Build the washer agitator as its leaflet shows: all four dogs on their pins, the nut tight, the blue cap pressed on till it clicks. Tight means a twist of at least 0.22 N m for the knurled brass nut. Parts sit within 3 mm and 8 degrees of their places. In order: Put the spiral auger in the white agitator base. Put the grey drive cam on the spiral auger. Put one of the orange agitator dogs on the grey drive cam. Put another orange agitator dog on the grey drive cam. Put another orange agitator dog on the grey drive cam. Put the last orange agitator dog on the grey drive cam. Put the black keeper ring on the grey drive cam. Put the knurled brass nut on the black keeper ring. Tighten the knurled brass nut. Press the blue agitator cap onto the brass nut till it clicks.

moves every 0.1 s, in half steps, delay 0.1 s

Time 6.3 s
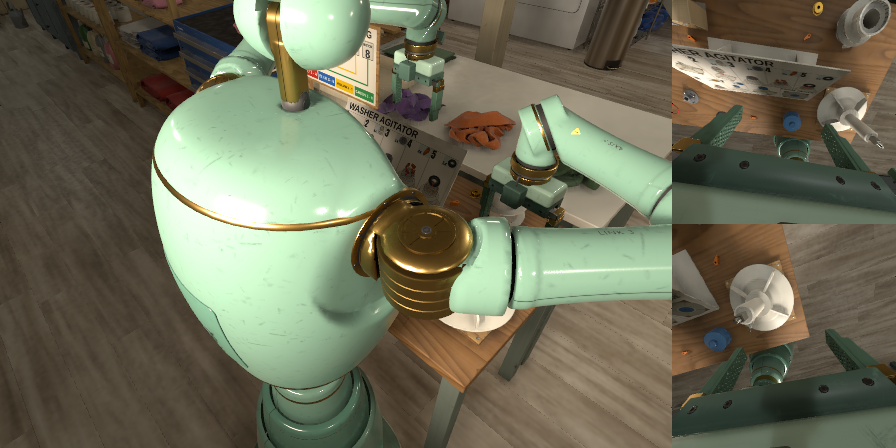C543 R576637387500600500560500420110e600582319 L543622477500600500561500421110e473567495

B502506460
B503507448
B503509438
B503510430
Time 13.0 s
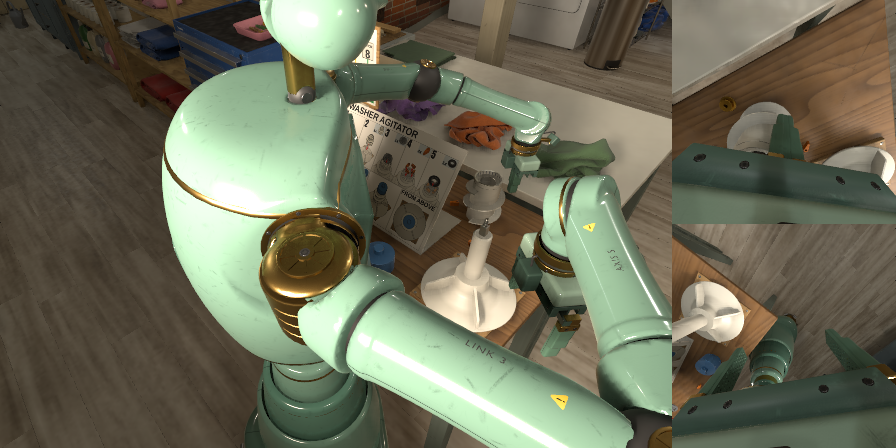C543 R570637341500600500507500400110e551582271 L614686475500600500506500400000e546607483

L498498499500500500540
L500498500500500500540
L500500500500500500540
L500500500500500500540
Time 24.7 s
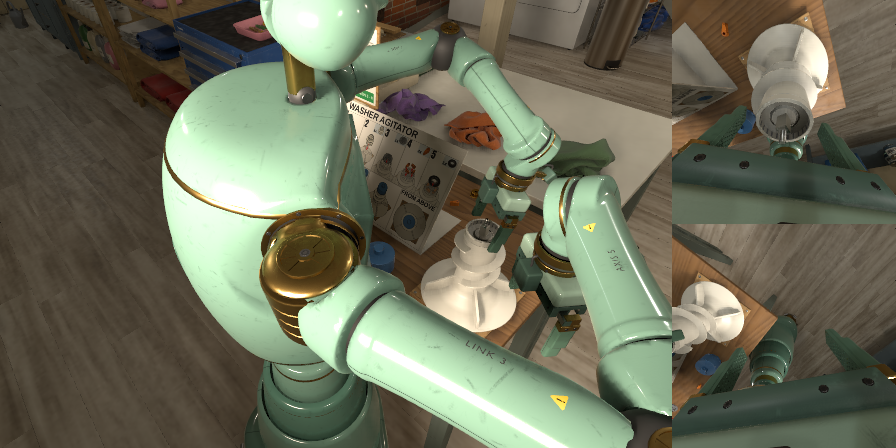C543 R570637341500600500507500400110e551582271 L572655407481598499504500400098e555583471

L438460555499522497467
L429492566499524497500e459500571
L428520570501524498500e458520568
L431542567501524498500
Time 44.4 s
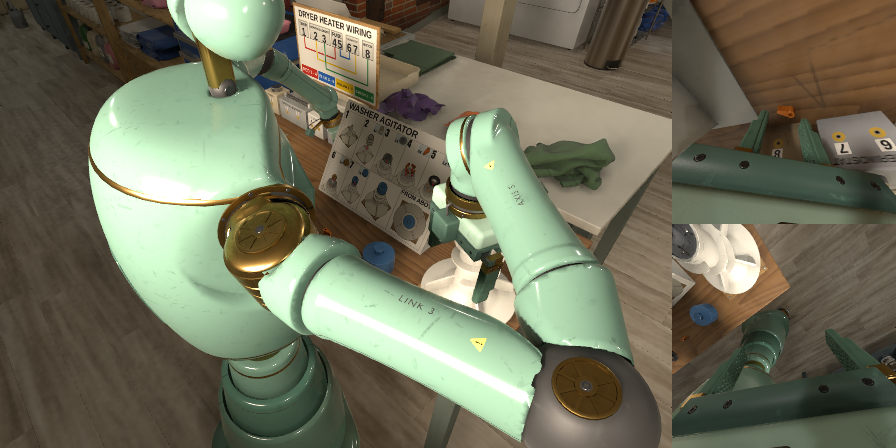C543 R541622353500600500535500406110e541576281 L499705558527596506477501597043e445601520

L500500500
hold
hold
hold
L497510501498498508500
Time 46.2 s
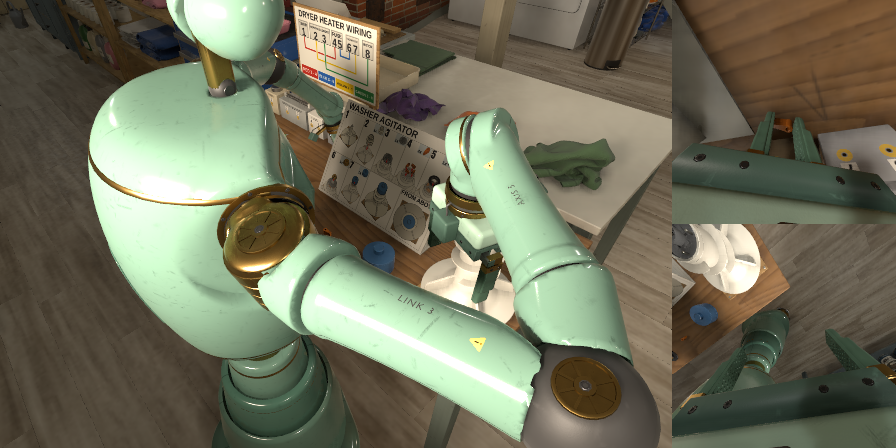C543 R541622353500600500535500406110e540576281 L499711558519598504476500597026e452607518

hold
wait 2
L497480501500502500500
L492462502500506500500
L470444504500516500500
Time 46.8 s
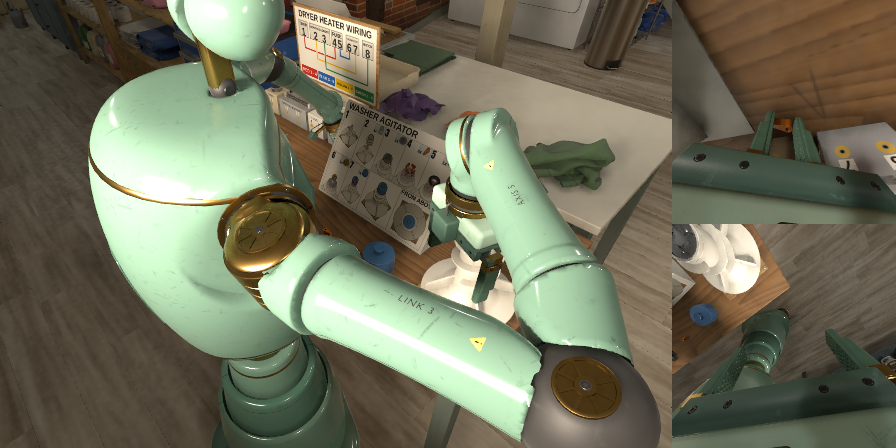C543 R541623353500600500535500406110e540576281 L498709558519598504477500597026e451606518

L447436505500526500500
L432420495500536500500
L431406476498542499500
L446396450498544499500
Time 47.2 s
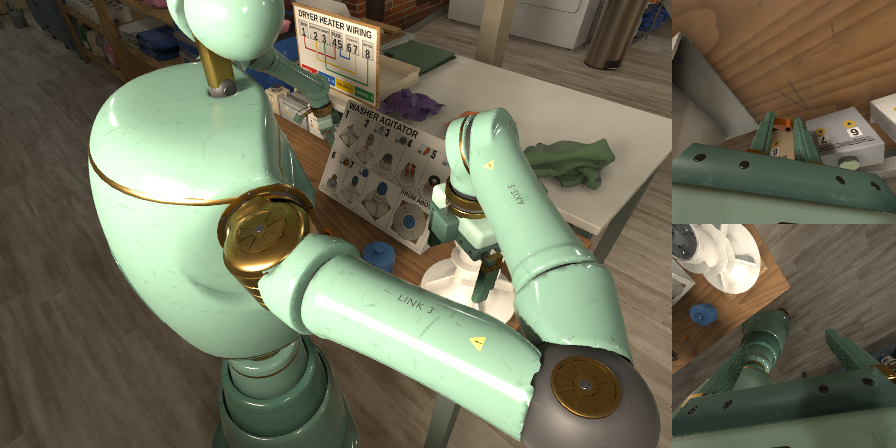C543 R541622353500600500535500406110e541576281 L488694558520598501497499600026e436596521

L466396429497544501500
L488402414499544502500
L505408404499546502500
L519416399499546502500
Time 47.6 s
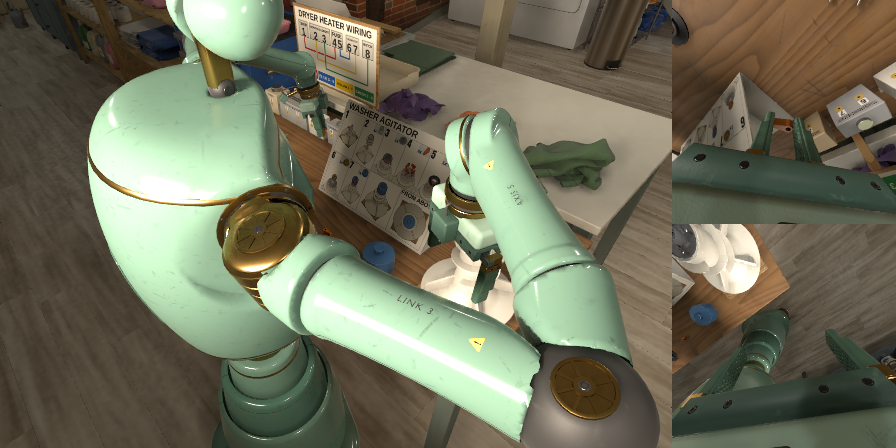C543 R541622353500600500535500406110e540576281 L482673543520598496528499596026e413591518

L531424394497546501500
L539432391497546501500
L545436390499546502500
L551440391499546502500
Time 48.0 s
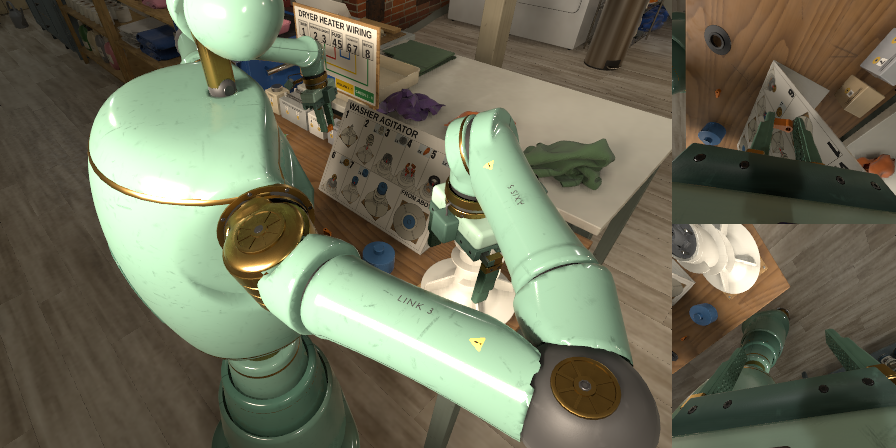C543 R541622353500600500535500406110e541576281 L489658521517598490557499582026e409590516

L555444391499546502500
L561450390497546501500
L562454391497546501500e594478520
L564458391499546502500e609470514
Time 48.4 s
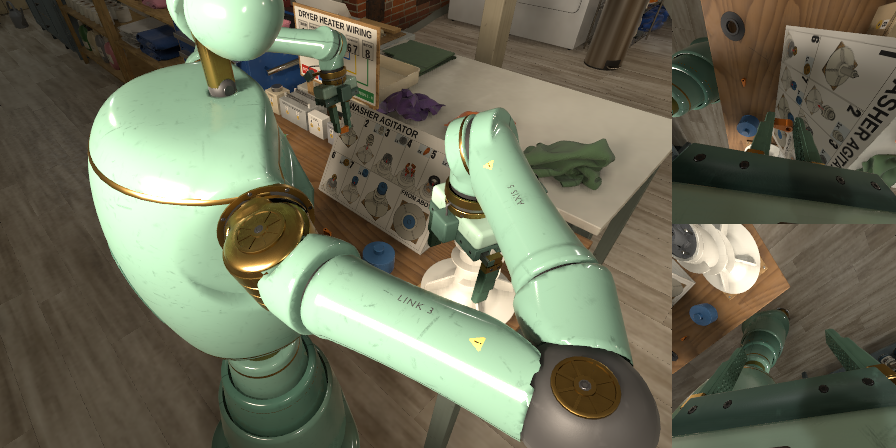C543 R541622353500600500535500406110e541576281 L501647499512598485581500559026e421588520

L566460392500544500500e616466504
L570464393500544500500e624466495
L572468394498544499500e629466482
L574472395498544499500
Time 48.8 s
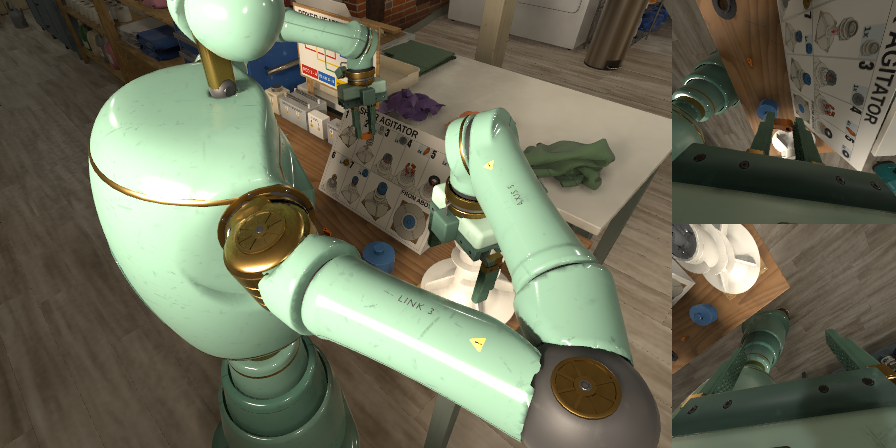C543 R541622353500600500535500406110e541576281 L515639477505598482595500531026e445581521

L577476396498544499500
L579480397498544499500
L581484398498546499500
L584488398498546499500
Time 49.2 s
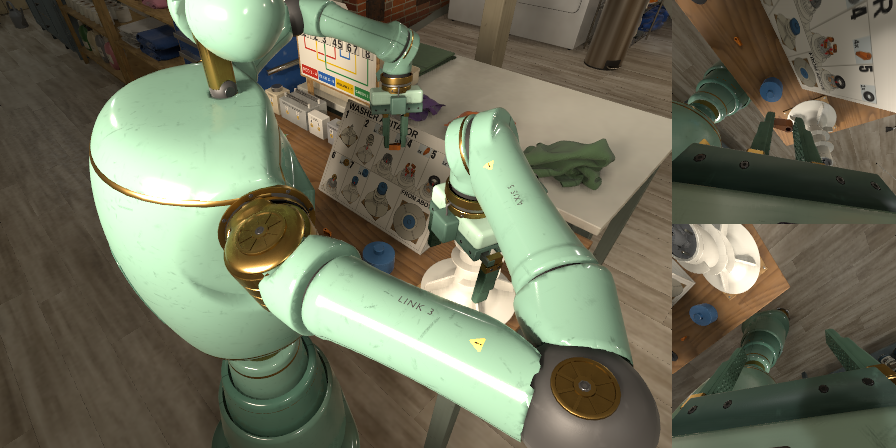C543 R541622353500600500535500406110e541576281 L531634456499598481600501499026e472575513

L587492400498544499500
L588498402498544499500
L590504403499544497500e594528394
L592512407499544497500e588540382
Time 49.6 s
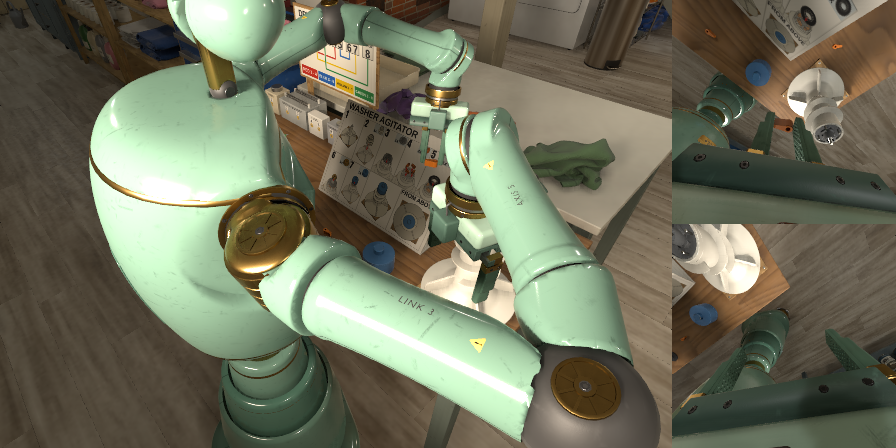C543 R541622353500600500535500406110e541576281 L550633435492598482594502467026e496575494

L592520411499544497500
L587530420499540497500
L581536431499538497500
L566544447499532497500
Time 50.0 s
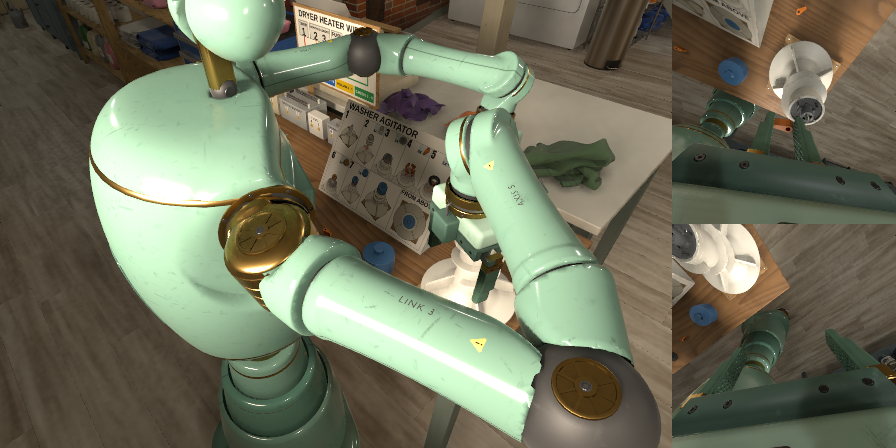C543 R541622353500600500535500406110e541576281 L568638418487598485580502440026e512582468

L550556463499526497500
L532560479500518496500
L514554492
L504536500
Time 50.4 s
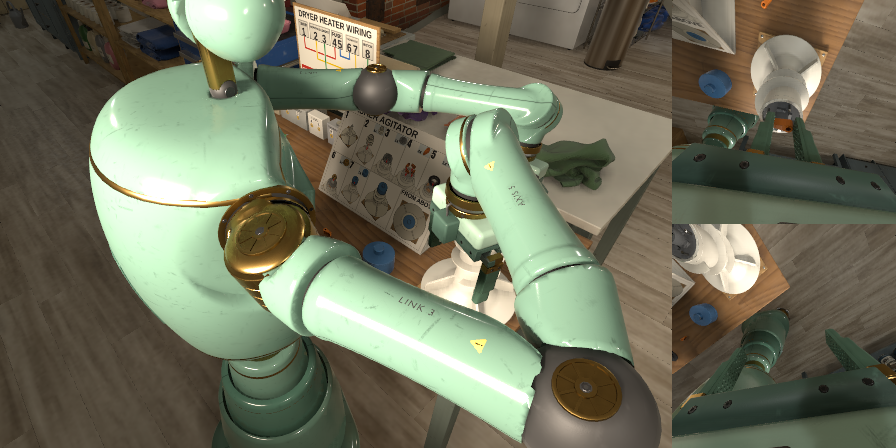C543 R541623353500600500535500406110e541576281 L577649411485598487568501427026e516590441

L500518504
hold
hold
L500500500
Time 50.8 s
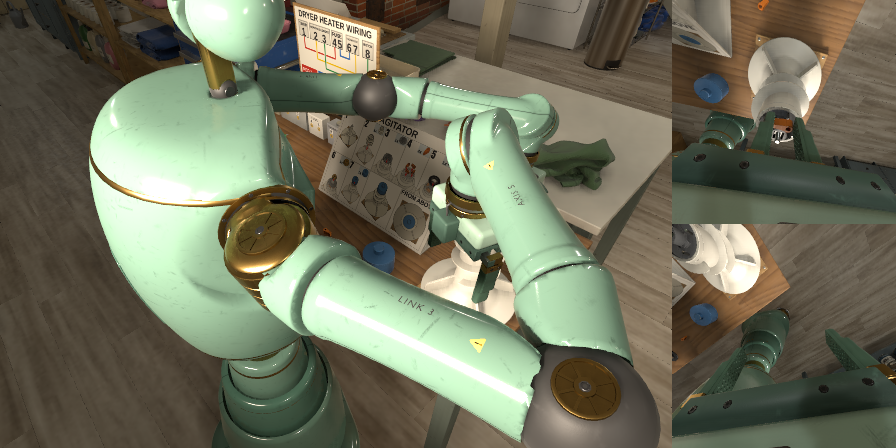C543 R541622353500600500535500406110e541576281 L577652411486598487569500427026e516593439

hold
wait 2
L499500502
L500500504
L500502504
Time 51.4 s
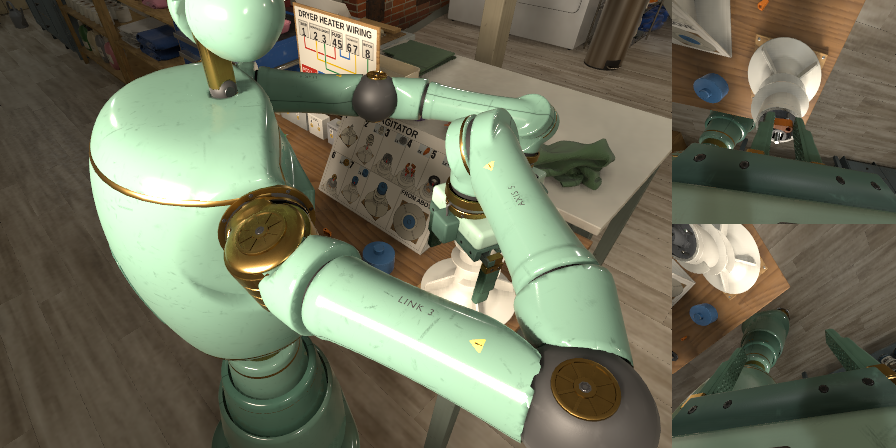C543 R541622353500600500535500406110e541576281 L577652411486598487569500427026e516593439

L500502504
L499504502
L500506500
L498510499
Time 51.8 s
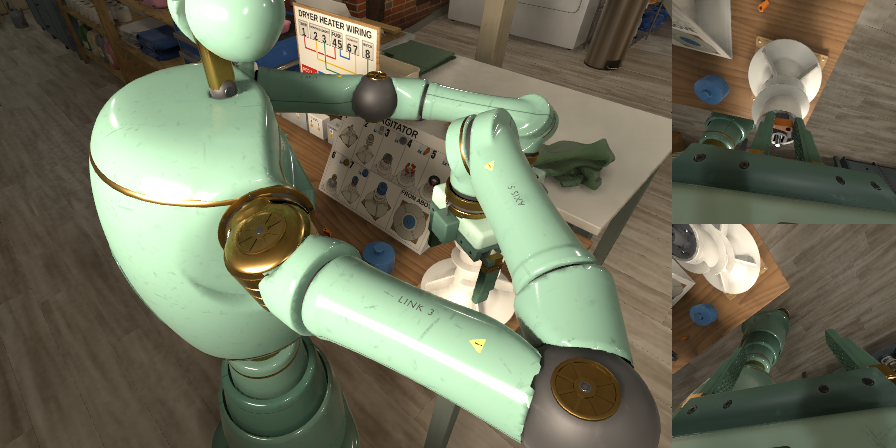C543 R541622353500600500535500406110e541576281 L578653412486598487569500427026e516593439

L498510499
L499510502
L500508500
L498508499
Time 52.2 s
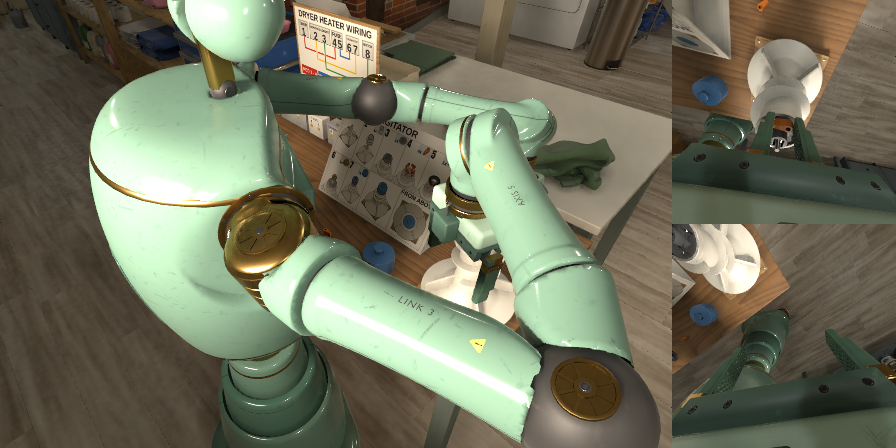C543 R541622353500600500535500406110e541576281 L577655412486598487569500427026e516595438

L498508499
L498508499
L500498500
hold
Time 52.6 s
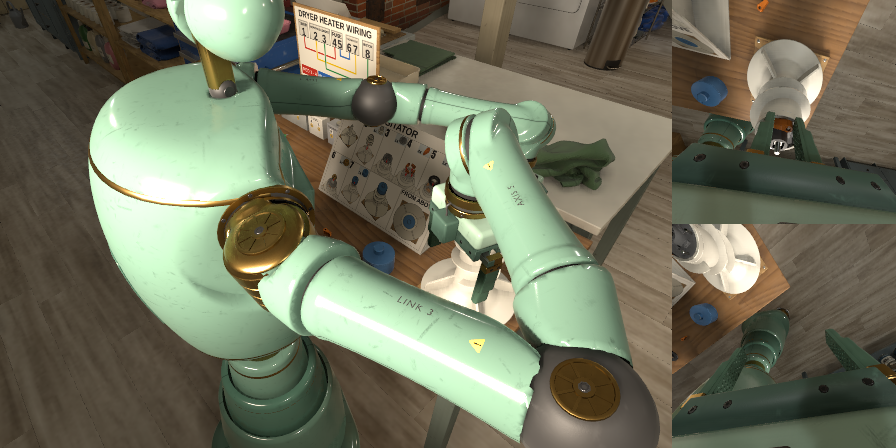C543 R541622353500600500535500406110e541576281 L577656412486598487569500427026e516595438

hold
L498500499
hold
hold
L498500499500500500514
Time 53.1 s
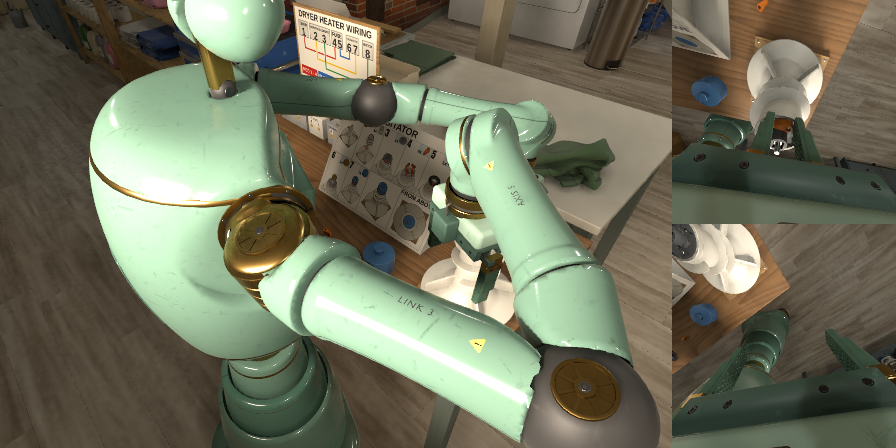C543 R541622353500600500535500406110e541576281 L578656412486598487569500427026e516595438

L498500499500500500509
hold
hold
L500498500
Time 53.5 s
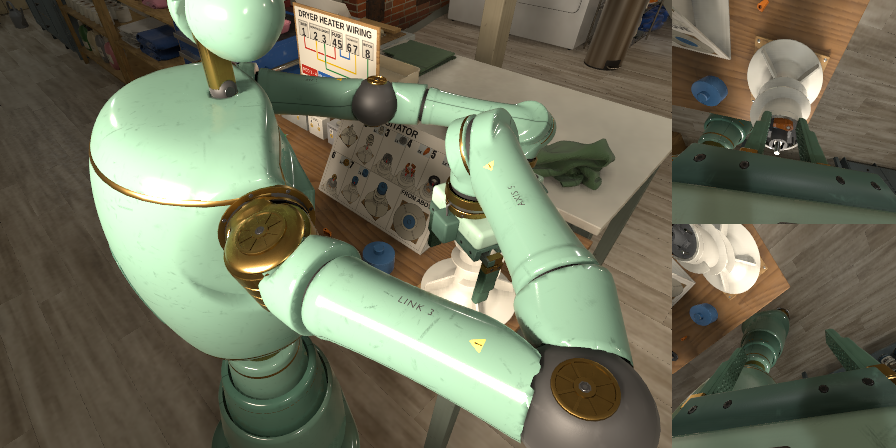C543 R541622353500600500535500406110e541576281 L577656412486598487569501427035e516595438

hold
L498488499
L497470501
L492452507500500500507
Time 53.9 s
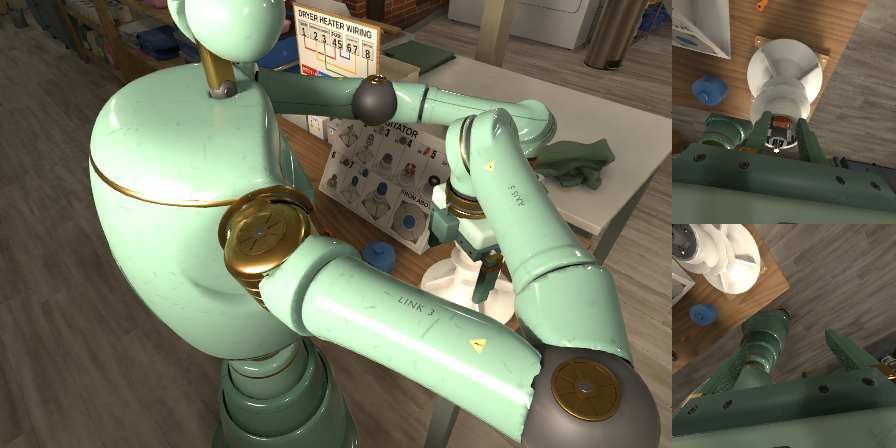C543 R541623353500600500535500406110e541576281 L577654412486598487569500427035e516595438

L478440515501500498500
L460442524
L436466538503500499500
L417490548503500499500
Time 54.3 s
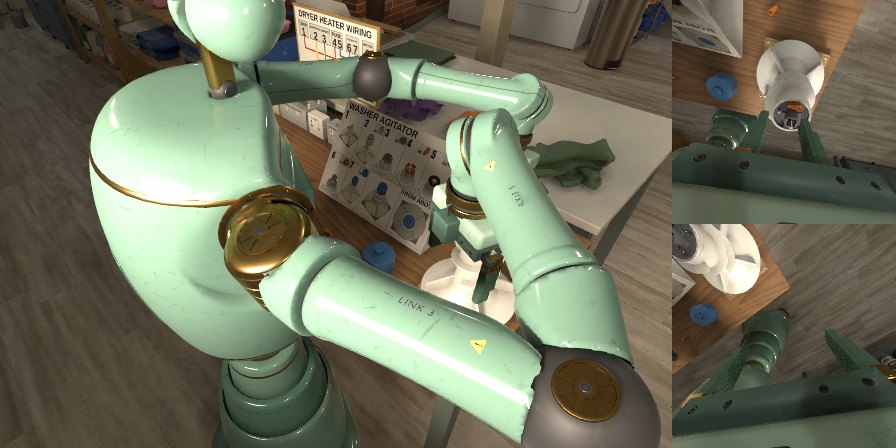C543 R541622353500600500535500406110e541576281 L572643415488598488569500427042e516589453

L401514555503500499500
L394534560503500499500
L393552562503500499500
L397564560504498497500
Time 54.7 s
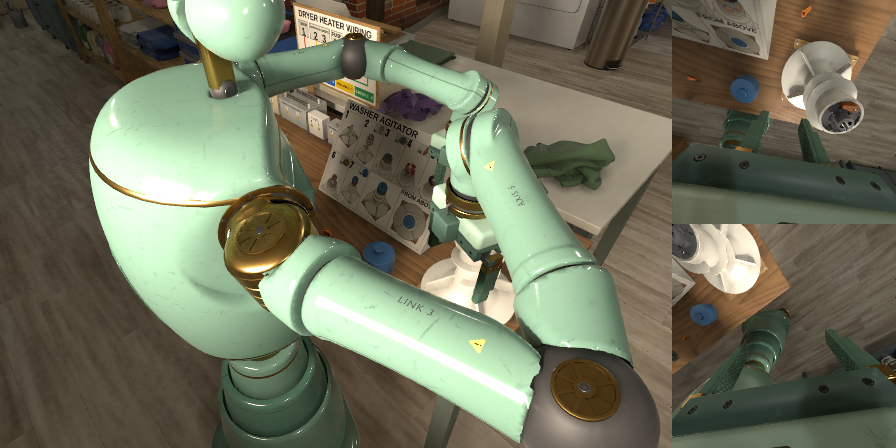C543 R541623353500600500535500406110e540576281 L552647427490599491569500427042e507589480

L398572558
L400574557503500499500
L400576557504500497500
L401576555504500497500
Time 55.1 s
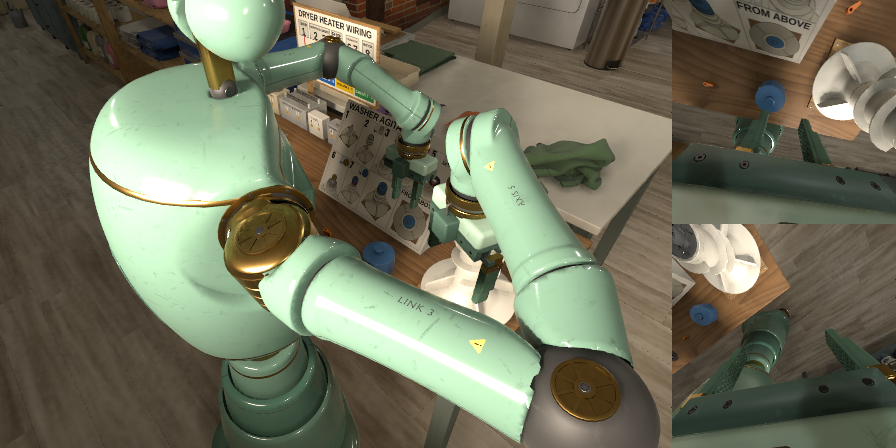C543 R541622353500600500535500406110e541576281 L532662439493600493569499428042e494596498

L404574554504500497500
L406574555505500498500
L404576554504500497500
L404578554504500497500
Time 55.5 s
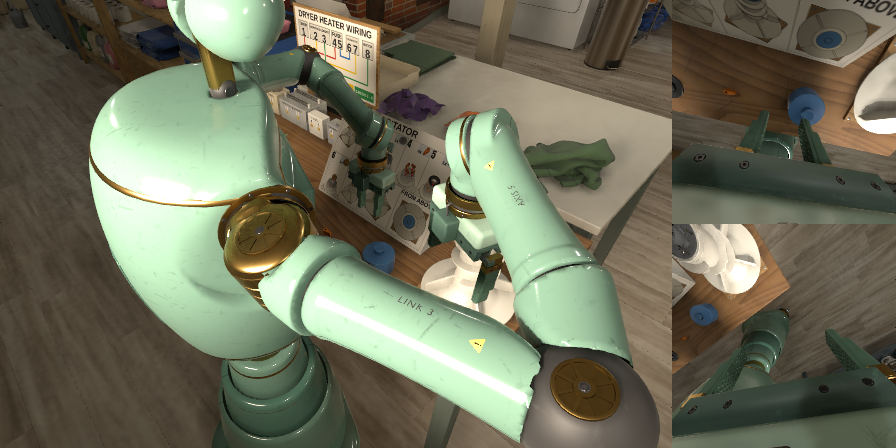C543 R541622353500600500535500406110e541576281 L512678450496600496569500428042e477604509

L407576554505498496500
L409576553505498496500
L418570546504500497500
L430562539504500497500
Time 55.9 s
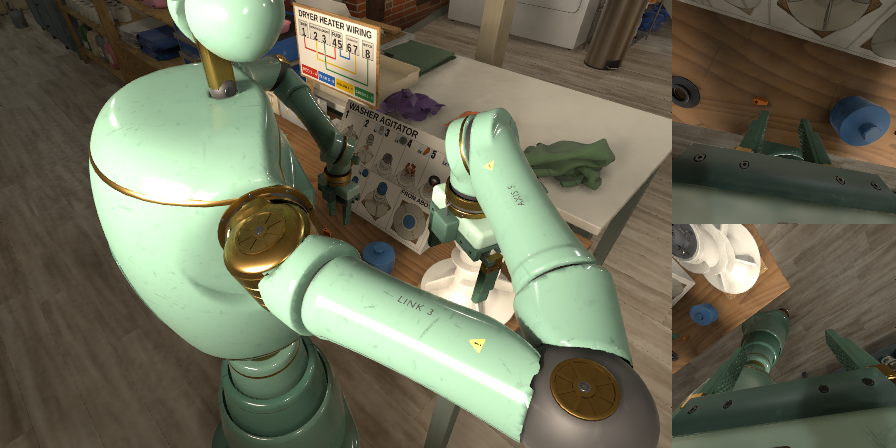C543 R541622353500600500535500406110e541576281 L492694461498600498570500428042e456611516

L454554525
L479546514501500498500
L494530503
hold
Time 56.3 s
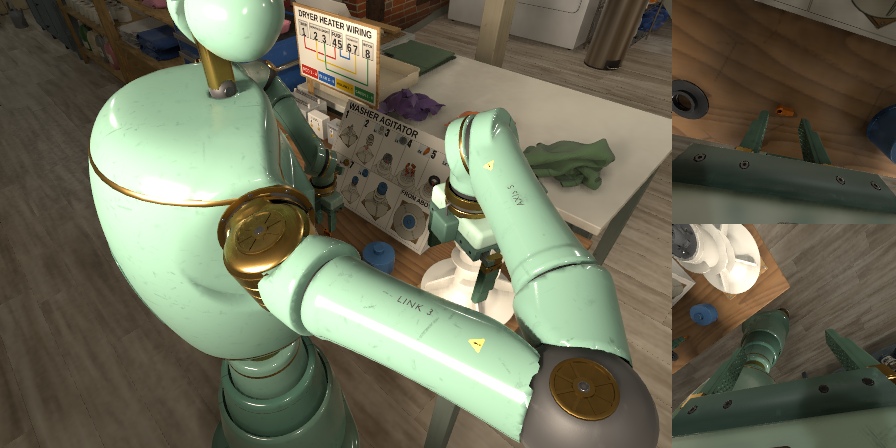C543 R541622353500600500535500406110e541576281 L484705466500600500570500428042e446614517

hold
hold
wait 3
L503500499
hold
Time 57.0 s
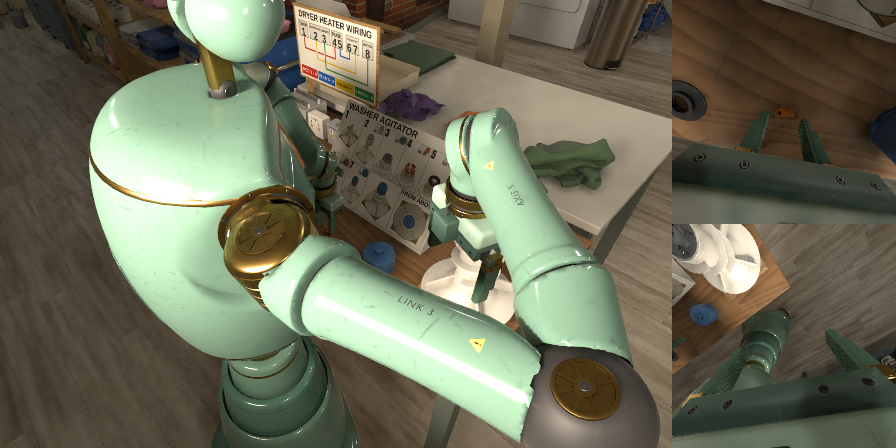C543 R541622353500600500535500406110e541576281 L484705466500600500570500428042e446615516

hold
hold
L499510502500498500500
L498522504
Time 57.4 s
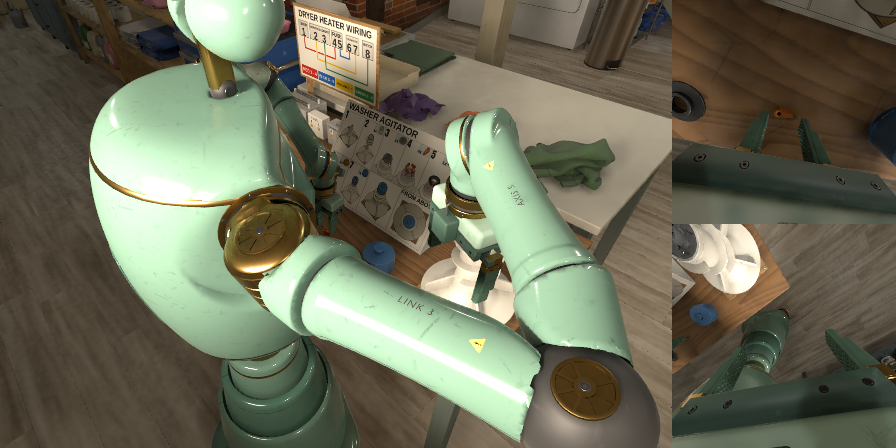C543 R541622353500600500535500406110e541576281 L484706466500600500570500428042e447615516

L498526504
L499524502
L497514501
L498504499
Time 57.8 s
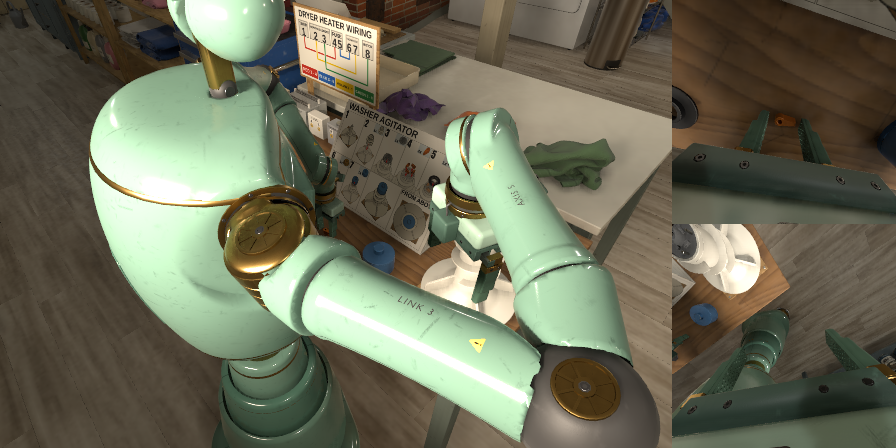C543 R541622353500600500535500406110e541576281 L484711466500600500570500429042e447617515

hold
L500500500501500498460
L500500500501500498460
L500500500500500500466
